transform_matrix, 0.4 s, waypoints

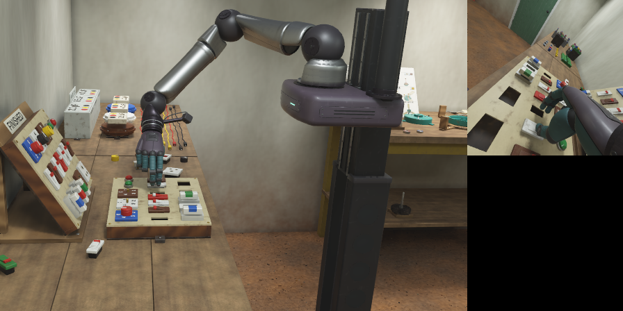R 501 -28 70, 0 13 -99, 6 99 13, 29, tips 15 25 124, 23 69 126, 6 69 126, -10 41 63, -22 39 56. Base. Camera 549 1355 559, -18 -94 -28, -98 17 6
matrix: -0.998 0.059 0.005 0.501 0.059 0.989 0.135 -0.028 0.003 0.135 -0.991 0.070; gripper: 0.029; thumb: 0.015 0.025 0.124; index: 0.023 0.069 0.126; middle: 0.006 0.069 0.126; ring: -0.010 0.041 0.063; little: -0.022 0.039 0.056
base: 0.000 0.000 0.000

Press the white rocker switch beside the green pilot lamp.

matrix: -0.998 0.059 0.006 0.499 0.059 0.989 0.135 -0.028 0.002 0.135 -0.991 0.050; index: 0.024 0.068 0.126; ring: -0.010 0.041 0.065; little: -0.021 0.039 0.058
base: 0.000 0.000 -0.001
